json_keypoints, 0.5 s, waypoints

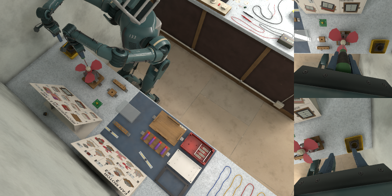R 469 -324 290, 0 1 -100, 17 -98 -1, 56. L 424 -78 330, 0 1 -100, -5 -100 -1, 29. Base. Camera 599 780 1422, -25 -31 -92, -77 64 0
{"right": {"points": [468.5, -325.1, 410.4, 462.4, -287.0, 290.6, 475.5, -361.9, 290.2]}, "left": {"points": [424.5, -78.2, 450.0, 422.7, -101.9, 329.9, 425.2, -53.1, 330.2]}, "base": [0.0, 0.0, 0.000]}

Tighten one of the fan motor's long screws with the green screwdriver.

{"right": {"points": [468.4, -325.3, 410.4, 462.4, -287.1, 290.6, 475.5, -362.0, 290.2]}, "left": {"points": [409.7, -109.7, 446.3, 414.2, -117.9, 326.2, 404.7, -99.2, 326.4]}, "base": [0.0, 0.1, 0.000]}
